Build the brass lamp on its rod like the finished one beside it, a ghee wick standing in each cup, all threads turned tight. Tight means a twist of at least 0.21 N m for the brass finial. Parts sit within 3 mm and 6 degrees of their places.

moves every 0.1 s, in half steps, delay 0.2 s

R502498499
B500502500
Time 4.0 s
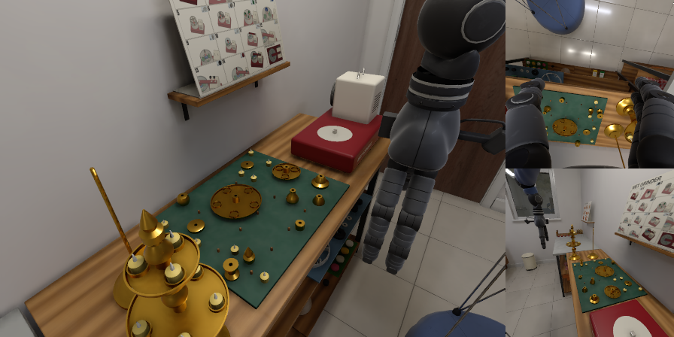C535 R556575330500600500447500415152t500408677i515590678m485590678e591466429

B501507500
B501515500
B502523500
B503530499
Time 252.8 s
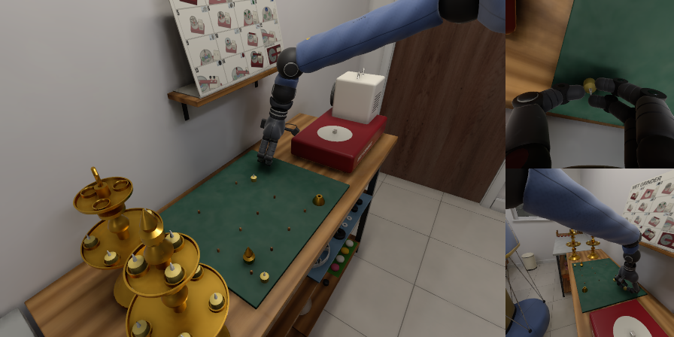C535 R510638466477597497473491404009t500481659i515517660m485508659e624509433

R452442417
R449444415e467480495
R452448414e466476494
R452446414e464476492
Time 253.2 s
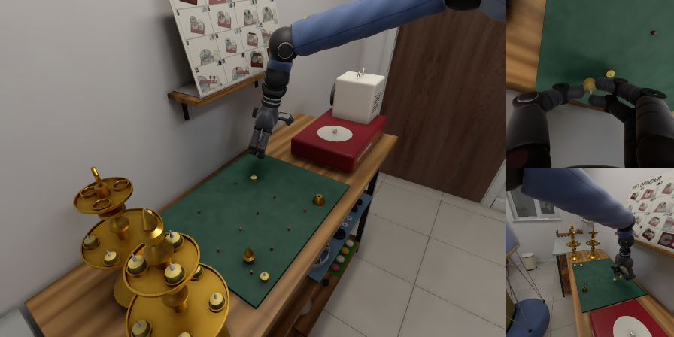C535 R501622452478597498472492404009t500481659i515517660m485508659e621502432

R452446414e458478491
R452446414e456478490
R449446415e453476487
R449446415e450476485
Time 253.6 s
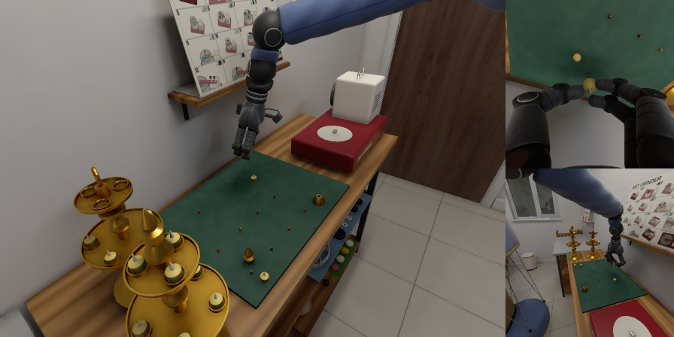C535 R490611434478598499472492404009t500481659i515517660m485508659e613495430

R451448416e448478484
R446448415e446478483
R442448417e435476478
R440452421e430478474
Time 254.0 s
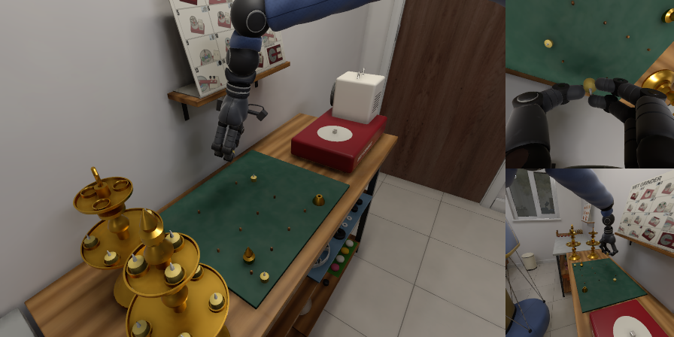C535 R480601418478598498472492404009t500481659i515517660m485508659e604491427

R434452423e430480472
R431456427e428480468
R427458429e423482464
R423458431e420484461
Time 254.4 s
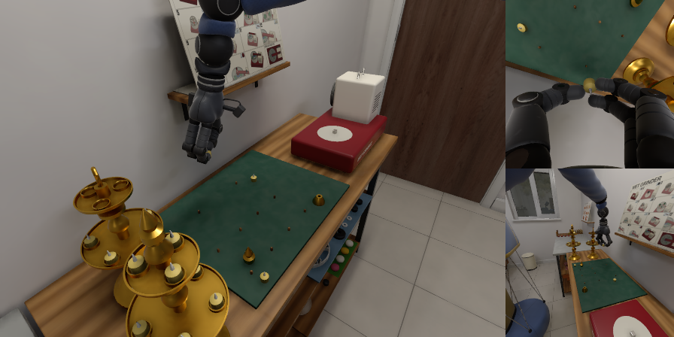C535 R467591401478598498472492404009t500481659i515517660m485508659e590484421

R420460433e418488457
R417462437e417488451
R415464440499500502500e418486447
R412466440
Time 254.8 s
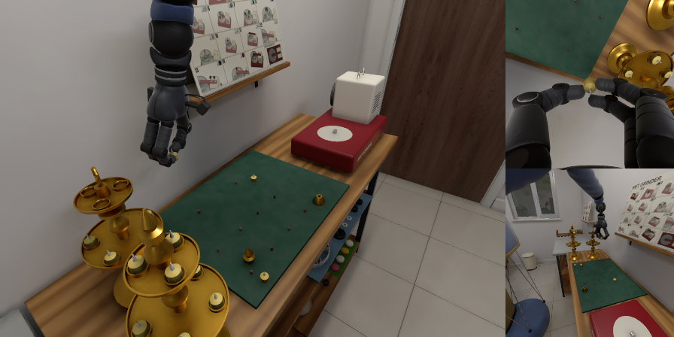C535 R450582386478598498472492404009t500481659i515517660m485508659e572480412

R413466443
R414468442
R423466431
R441464424e435488436
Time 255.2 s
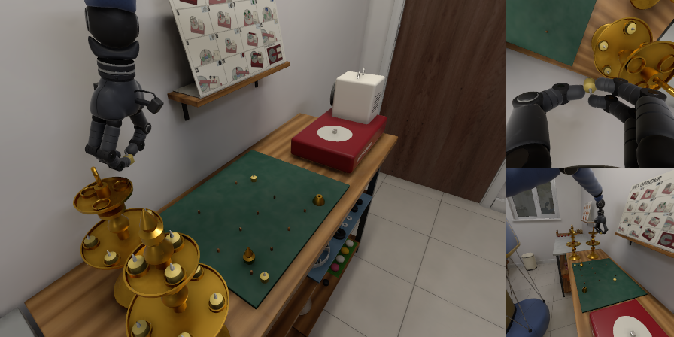C535 R430575374478598497472491404009t500481659i515517660m485508659e554476399

R477468419e462482457
R509478422
R525498449
R523516480
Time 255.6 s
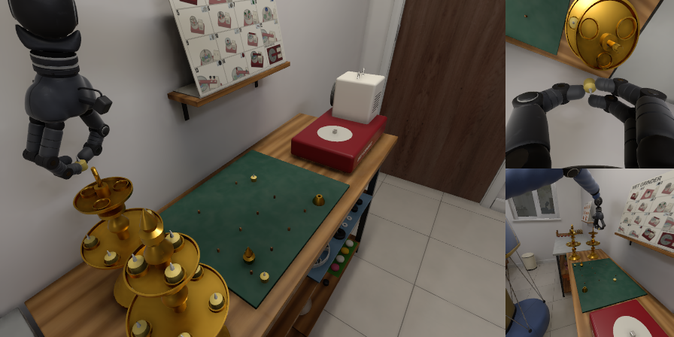C535 R417569358478598498472491404009t500481659i515517660m485508659e542473387

R513520495
R508512496
hold
R503498495
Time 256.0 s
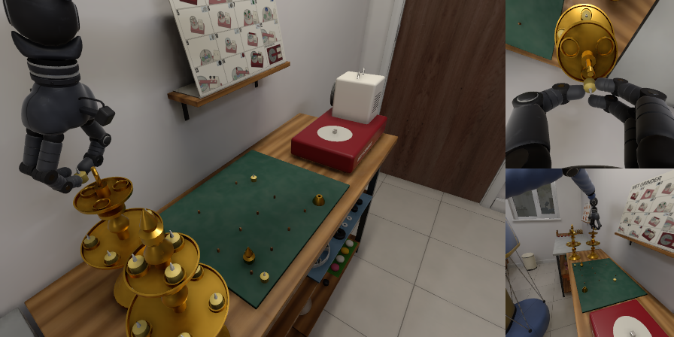C535 R422571352477597498472491404009t500481659i515517660m485508659e543473389

hold
hold
hold
hold
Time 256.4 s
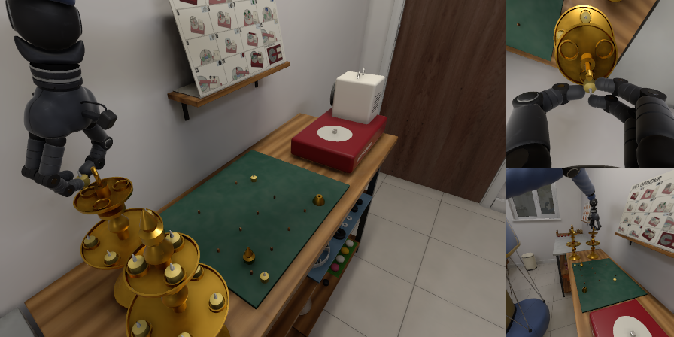C535 R422571351477597498473491404009t500481659i515517660m485508659e543474389

hold
hold
R502506497502500501500
R503516499
R503520499502500501500
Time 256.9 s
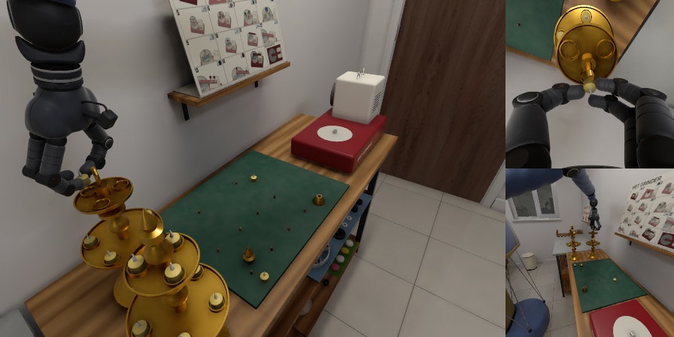C535 R422572351477597498472491404009t500481659i515517660m485508659e544474389

R501516498t500502499i500494497
hold
R501500496
hold
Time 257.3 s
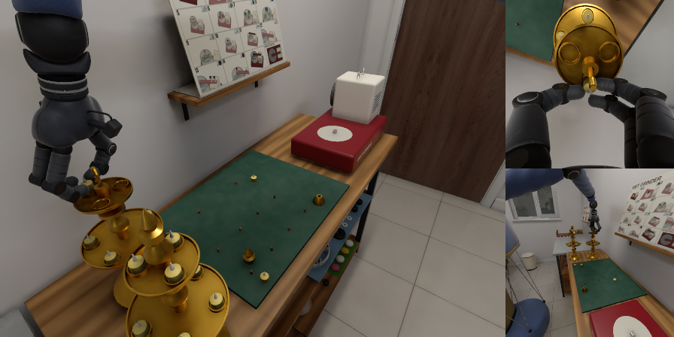C535 R422576352477597499473492404009t500481659i515517660m485508659e543476390

hold
Ri500496499
Rt500501500i500499500
Rt500499500i500501500m500501500
Rt500498500i500502500m500503500
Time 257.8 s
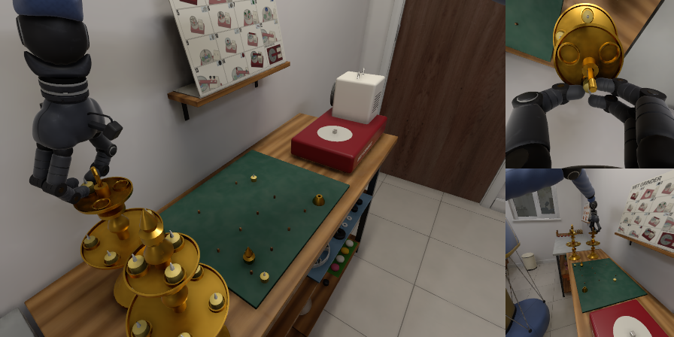C535 R422576352477597499473492404009t500481659i515516660m485508659e543476390

Rt500496500i500503499m500504500
Rt500495499i500504499m500505500
Ri500505500m500511501
Rt500499500i500502501
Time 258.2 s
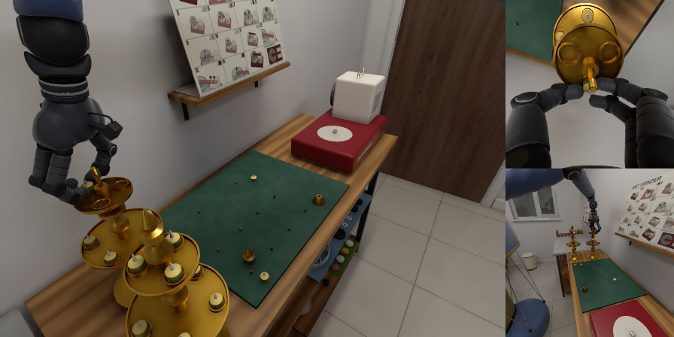C535 R422576352477597498473492404013t500479659i515519660m485511659e543476390

Ri500501500
Rt500501500
hold
Rm500501500
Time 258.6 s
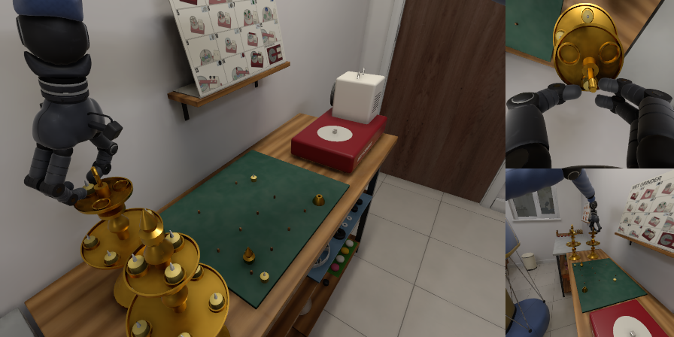C535 R422576352477597498473492404023t500476659i515522660m485521660e543476390

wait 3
R499476497t500499500i500501500m500502500
R500454500
R513440499e512470496
R534442496501498498500i500501500e522466503
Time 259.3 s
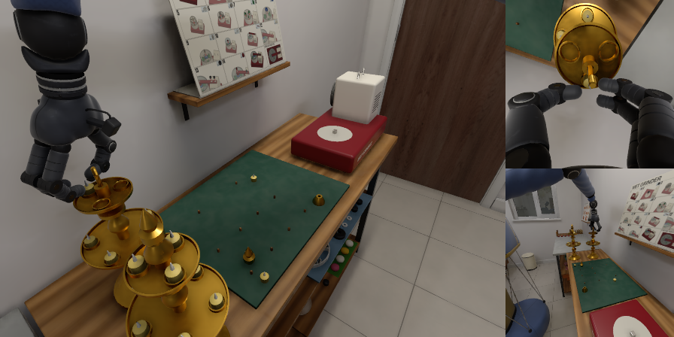C535 R422571352476597498473492404025t500476658i515523660m485523660e544474390

R565454493501496496500e539466517
R589472493500494493500e558450522
R604482493500494493500e563456528
R606486490500494493500e561476534
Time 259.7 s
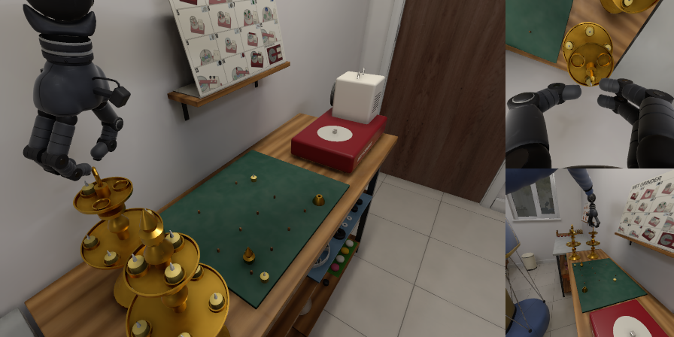C535 R432563351478598498474493404026t500475658i515523660m485524660e550467392

R604504489501492491500e556494535
R600520491501492491500e549506535
R593538491500492490500e541518535
R584556490500494490500e531526533
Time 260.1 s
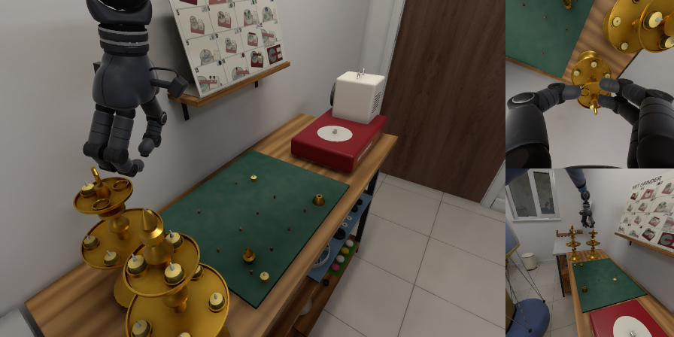C535 R458563350483598499480495402026t500475658i515524660m485524660e567460401

R573574492501494491500e519536530
R563582492500494493500e511542527
R556588492500494493500
R555588494502494494500
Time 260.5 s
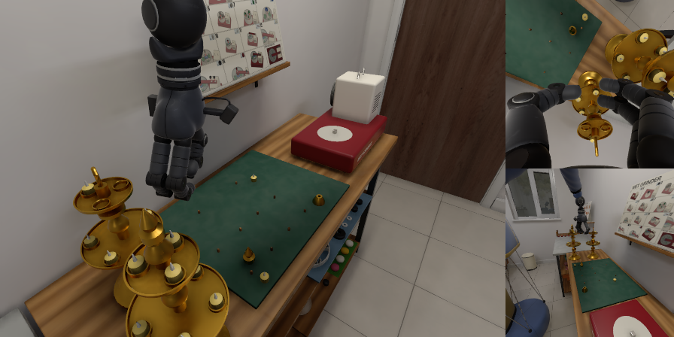C535 R473575349488599498484496401026t500475658i515524660m485524660e572464406

R555588494502494494500
R555588494502494494500e500546517
R555588494502494494500e500544514
R553588493502494494500e499550516
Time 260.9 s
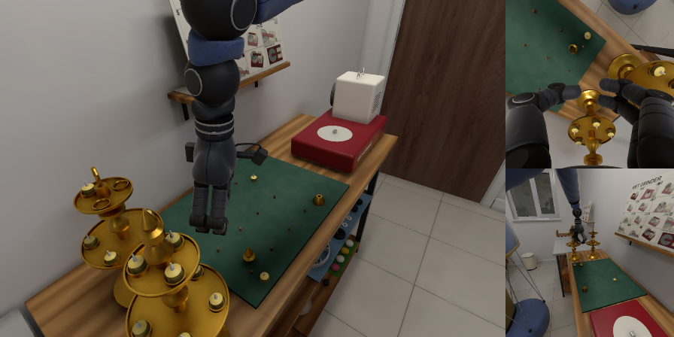C535 R485596348492600499488498401026t500475658i515524660m485524660e573475411

R554590495502494494500e497554515
R554588495502494494500
R551586493502494494500
R548582494501494496500
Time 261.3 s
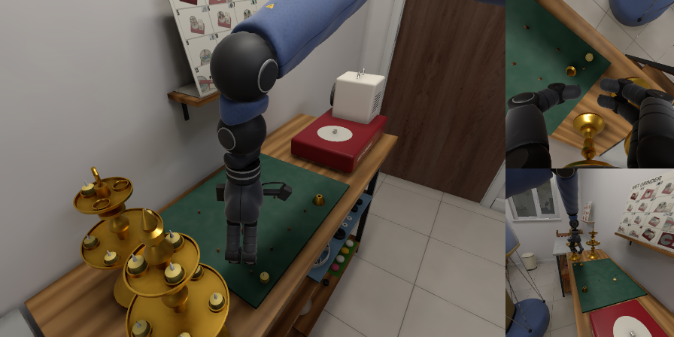C535 R499618347497600500493500400026t500475658i515524660m485524660e572488414

R531562494e504560515
R514542497501500498500e500546510
R504524498501500498500
R499512497
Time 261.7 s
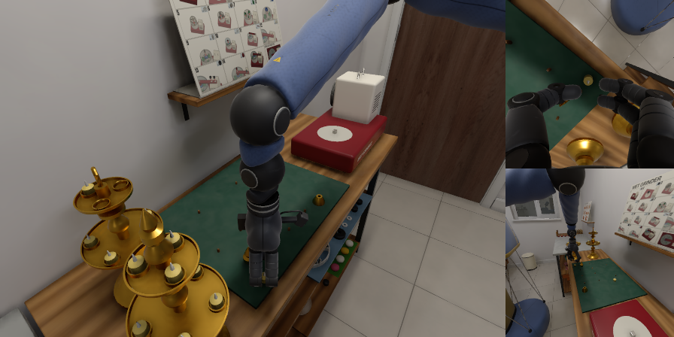C535 R506632347500600500496500400026t500475658i515524660m485524660e572497417

R499502497
hold
R501498498
hold
hold
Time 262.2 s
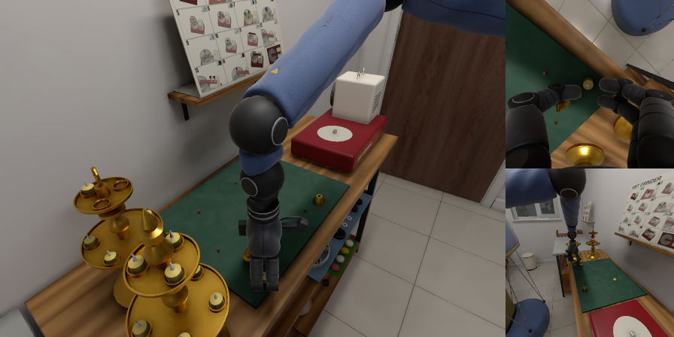C535 R506635347500600500496500400026t500475658i515524660m485524660e571501417

hold
R499510502
R497524505
R497532505
R499530502
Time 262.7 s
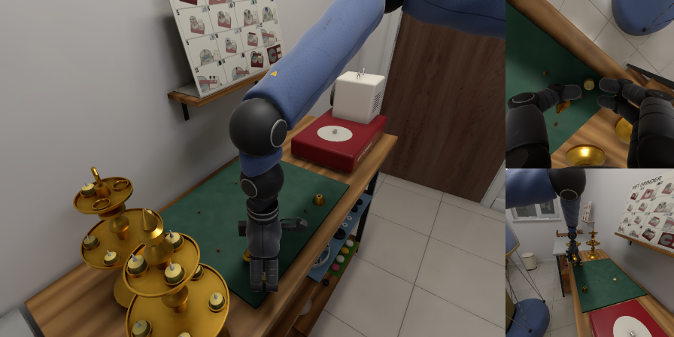C535 R505638348500600500496500400026t500475658i515524660m485524660e570503417

R499524497
R499516497
R499506497
hold
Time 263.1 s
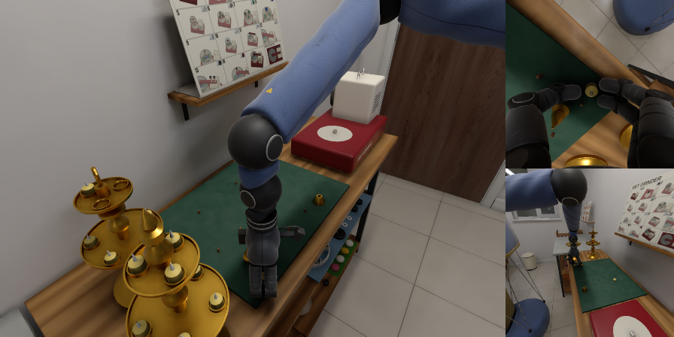C535 R505644348501600500496500400026t500475658i515524660m485524660e570506417

hold
Rt500504500i500496500m500496500
R501498498t500505500i500495500m500495500
Ri500495500m500495500
Rt500503500i500495500m500495500
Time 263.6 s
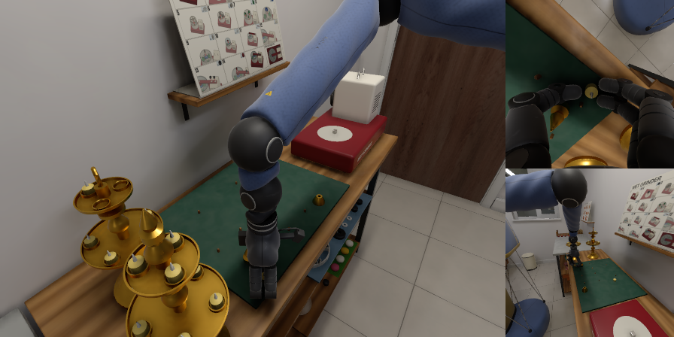C535 R505644348500600500496500400023t500477658i515522660m485522660e569507417

Rt500503500i500495500m500495500
Ri500495500m500495500
Rt500503500i500495500m500495500
Rt500498500i500501500m500495500
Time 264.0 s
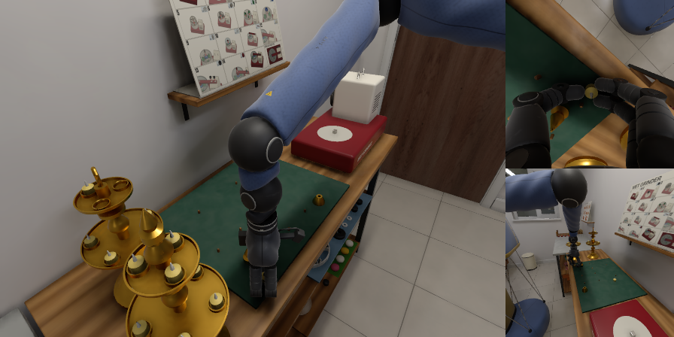C535 R505644348500600500496500400012t500482659i515516660m485515660e570507417

Rt500500499i500499499m500499499
Rt500502499i500498499m500499499
Rt500503499m500500499
hold
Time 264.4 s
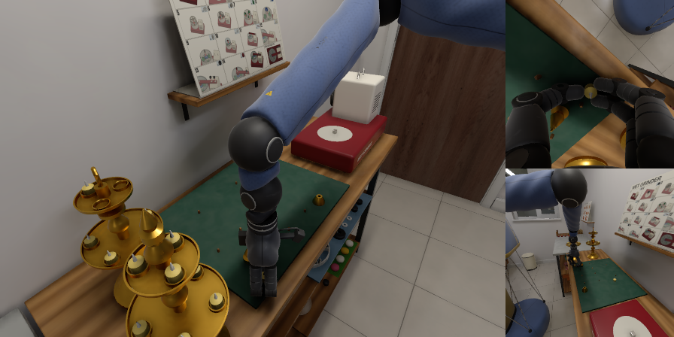C535 R505644348500600500496500400011t500481658i515515660m485513660e570507417

Rm500498499
R499494497i500497499
R499488497t500502499
R502484497
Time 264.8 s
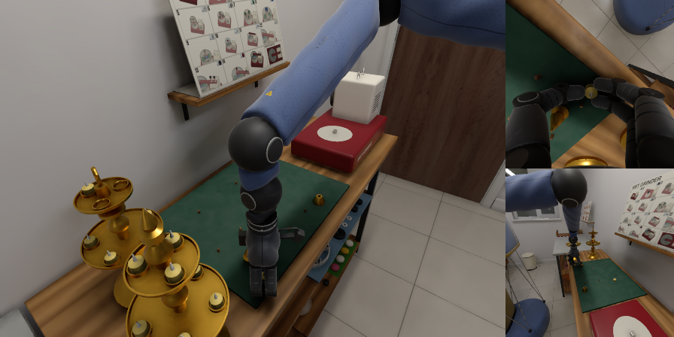C535 R505644348500600500496500400010t500482658i515515660m485513660e570507417

R501476498e508484503
R497450498e512466503
R488422499500494500500e513450499
R467406502500476500500e502438489
